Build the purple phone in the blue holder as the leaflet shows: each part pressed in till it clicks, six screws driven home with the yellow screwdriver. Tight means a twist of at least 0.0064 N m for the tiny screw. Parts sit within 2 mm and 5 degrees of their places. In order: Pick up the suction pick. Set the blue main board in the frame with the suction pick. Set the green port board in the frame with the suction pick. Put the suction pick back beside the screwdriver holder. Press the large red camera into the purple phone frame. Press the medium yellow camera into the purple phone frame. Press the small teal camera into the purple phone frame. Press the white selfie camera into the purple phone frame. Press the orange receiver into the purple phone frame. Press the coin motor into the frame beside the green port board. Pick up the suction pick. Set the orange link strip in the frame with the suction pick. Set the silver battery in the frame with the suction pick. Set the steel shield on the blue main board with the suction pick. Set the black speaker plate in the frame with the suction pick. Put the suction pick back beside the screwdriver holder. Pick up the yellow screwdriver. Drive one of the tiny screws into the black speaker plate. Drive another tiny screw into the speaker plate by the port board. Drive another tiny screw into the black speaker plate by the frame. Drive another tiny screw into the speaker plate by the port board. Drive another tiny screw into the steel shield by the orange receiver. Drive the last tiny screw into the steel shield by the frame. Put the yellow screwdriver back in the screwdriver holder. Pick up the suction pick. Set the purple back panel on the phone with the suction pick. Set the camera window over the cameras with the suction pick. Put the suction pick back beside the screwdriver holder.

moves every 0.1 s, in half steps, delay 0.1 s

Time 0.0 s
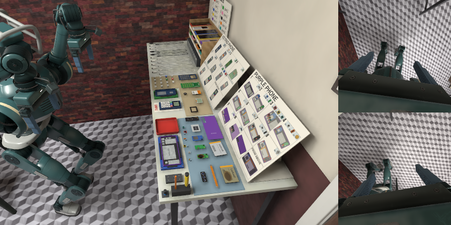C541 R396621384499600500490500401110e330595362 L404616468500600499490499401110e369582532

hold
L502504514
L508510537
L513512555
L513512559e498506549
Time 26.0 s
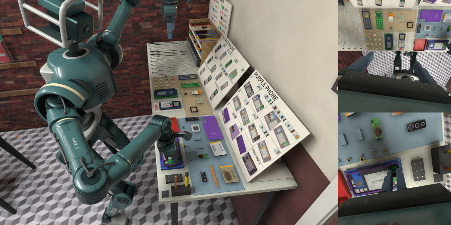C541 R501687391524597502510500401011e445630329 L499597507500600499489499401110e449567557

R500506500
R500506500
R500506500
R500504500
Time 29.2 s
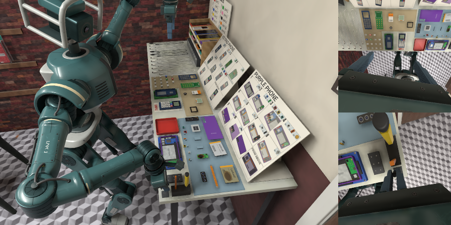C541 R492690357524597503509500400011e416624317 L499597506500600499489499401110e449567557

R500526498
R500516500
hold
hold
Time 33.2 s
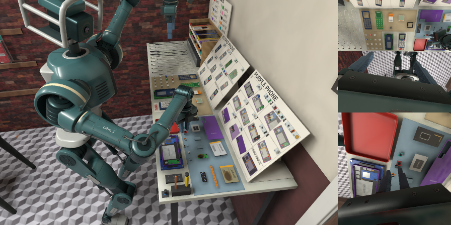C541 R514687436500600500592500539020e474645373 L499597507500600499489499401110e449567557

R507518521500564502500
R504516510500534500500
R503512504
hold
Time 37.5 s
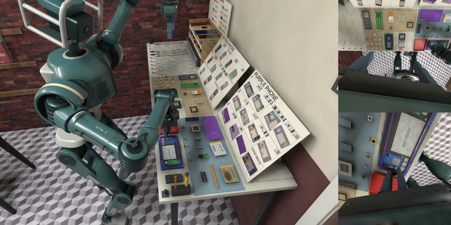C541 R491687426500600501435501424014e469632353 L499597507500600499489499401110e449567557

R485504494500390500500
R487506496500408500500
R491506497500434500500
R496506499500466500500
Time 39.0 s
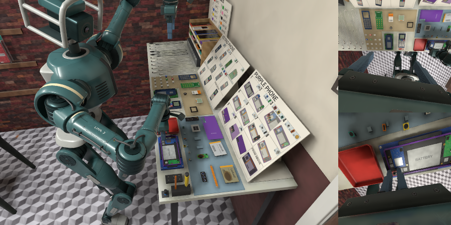C541 R488690424499600501510501401014e468632352 L499597507500600499489499401110e449567557

hold
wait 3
R500500500500500500504
hold
hold
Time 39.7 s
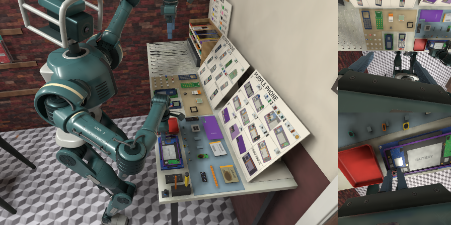C541 R488690424499600500510501401018e468632352 L499597507500600499489499401110e449567557

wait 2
R500498500
R500496500500500500497
hold
R502500498
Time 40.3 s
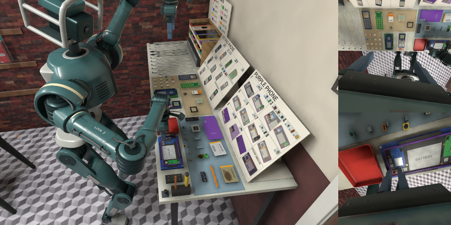C541 R488690424499600501510501401014e468632352 L499597507500600499489499401110e449567557

R501500496500500500497
hold
R500502500500500500497
R500508500
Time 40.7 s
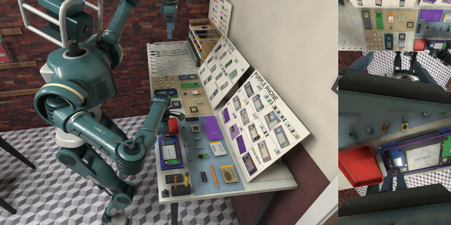C541 R488690424499600501510501401007e468631351 L499597507500600499489499401110e449567557

R500516500500500500497
R500516500
hold
hold
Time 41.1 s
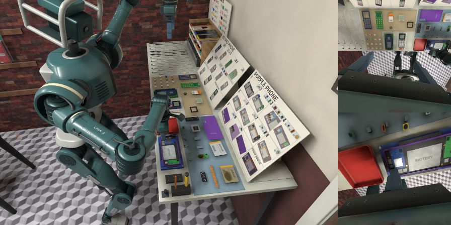C541 R488691424500600501510501401000e468632352 L499597507500600499489499401110e449567557

hold
hold
R500514498
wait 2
R500502498
R502490498
R509480494
R523476492500498500518
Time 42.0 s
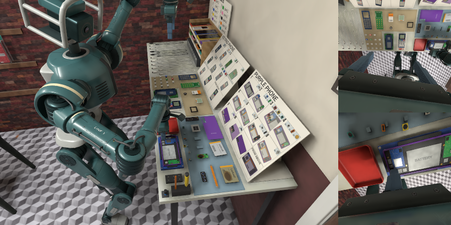C541 R488690424499600501510501401000e468632351 L499597507500600499489499401110e449567557

R556484481
R584494470
R598502466
R594508469
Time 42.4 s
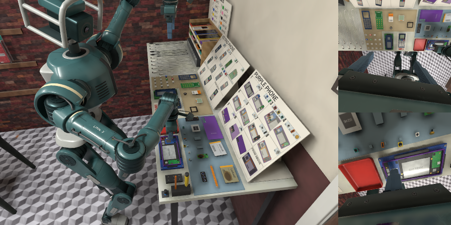C541 R501687419499600501511501401000e469629352 L499597506500600499489499401110e449567557

R567518477
R531524489
R510520496
hold
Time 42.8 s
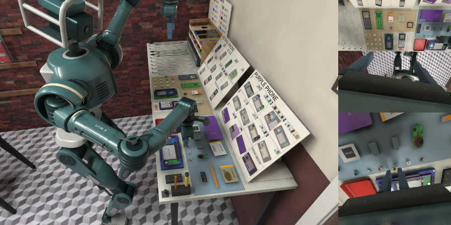C541 R513690415499600501511501401018e470630354 L499597507500600499489499401110e449567557

hold
hold
hold
R500506500
R500512502
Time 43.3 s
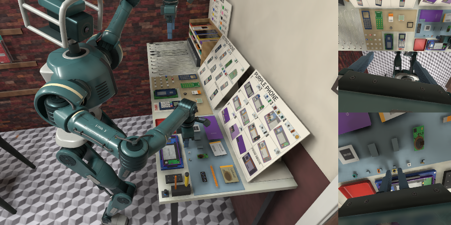C541 R513691415499600501511501401018e470631354 L499597507500600499489499401110e449567557

R500514502
R500514502500502498500
R500510500
R500508500500500500500
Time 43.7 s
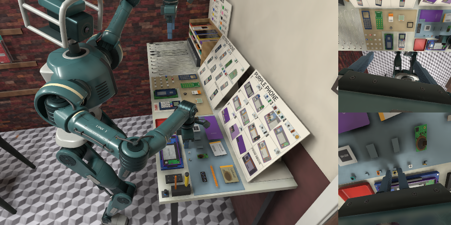C541 R513694415500600501510501401018e470632355 L499597507500600499489499401110e449567557

hold
hold
hold
R500500500500500500497
hold
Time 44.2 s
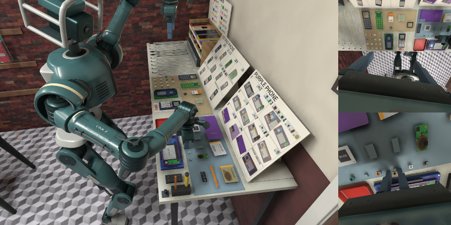C541 R513694415500600501510501401017e470632355 L499597507500600499489499401110e449567557

R500500500500500500497
hold
R500500500500500500497
hold
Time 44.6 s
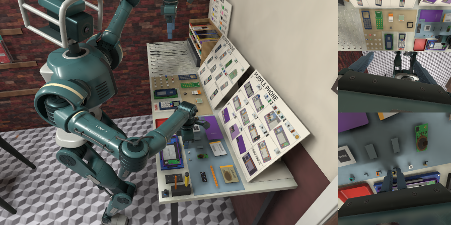C541 R514694415500600500510500401012e470632355 L499597506500600499489499401110e449567557

hold
hold
R500490502
R500476502
R496468503
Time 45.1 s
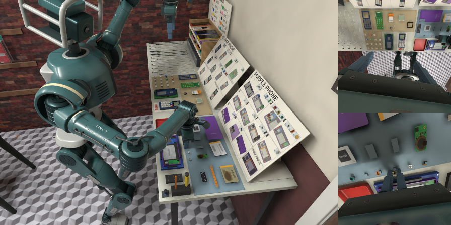C541 R514692415500600500510501401012e470631355 L499597506500600499489499401110e449567557

R488470502
R467478507
R435484514
R412492518
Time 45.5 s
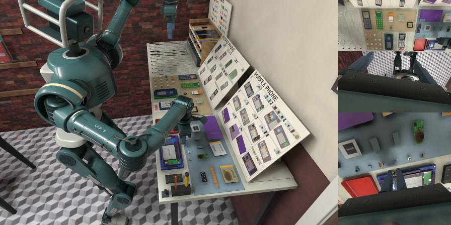C541 R506687417500600501510501401011e469629352 L499597507500600499489499401110e449567557

R404500519
R418508517
R445514513
R475512506
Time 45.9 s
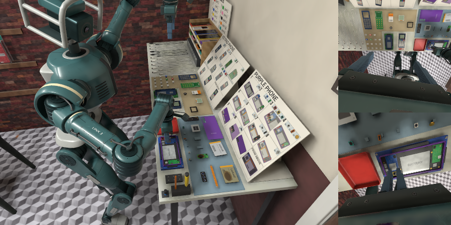C541 R490687420500600500510500401011e466630349 L499597507500600499489499401110e449567557

R490508502
hold
R500500500
hold
hold
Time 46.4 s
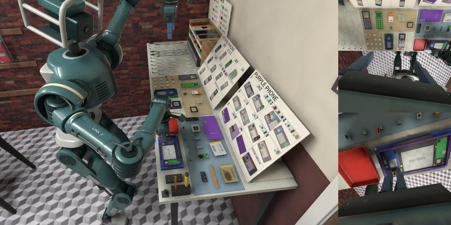C541 R488689420500600500510500401011e466631349 L499597507500600499489499401110e449567557

R500504500
R498510498
R498510498500502500500
R500506498
hold
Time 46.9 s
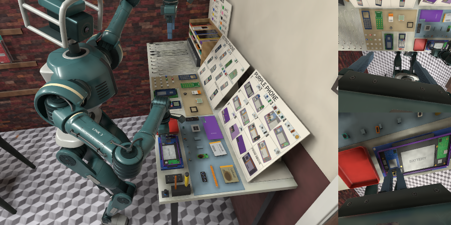C541 R488690420500600500510500400011e466632349 L499597507500600499489499401110e449567557

R500502500
hold
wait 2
R500500500500500500504
hold
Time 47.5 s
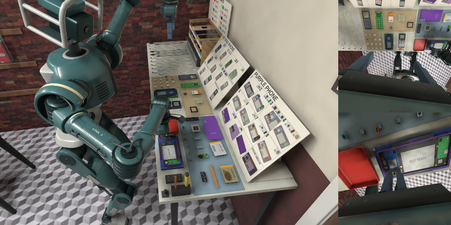C541 R488690420500600500509500400011e466632349 L499597507500600499489499401110e449567557

hold
hold
R500498500
R500496500
R500494500500500500497
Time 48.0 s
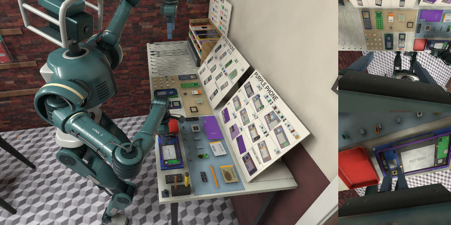C541 R488690420500600500509500400015e466632349 L499597507500600499489499401110e449567557

hold
R500500500500498500500
R500500500500498500497
R500502500
